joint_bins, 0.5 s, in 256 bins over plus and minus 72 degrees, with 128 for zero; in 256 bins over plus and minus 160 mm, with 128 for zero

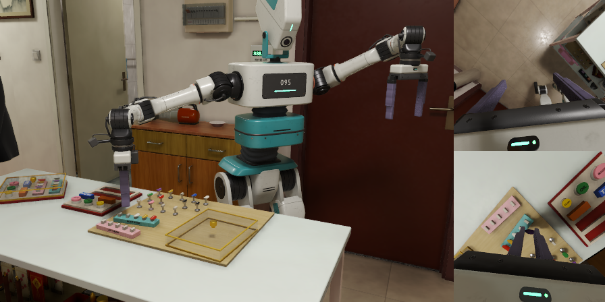R joints -35 70 45 81 73 -96 83, 280 -670 67, 1 0 -100, -97 26 -1, 25. L joints 124 34 -111 75 -63 97 -143, 521 235 313, 0 0 -100, 0 -100 0, 128. Torso joints 359. Base. Camera 1497 -923 538, -87 43 -25, 44 90 0

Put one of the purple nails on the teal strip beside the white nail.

112 117 146 146 127 123 34 44 128 128 128 128 128 128 128 255 127 128 128 128
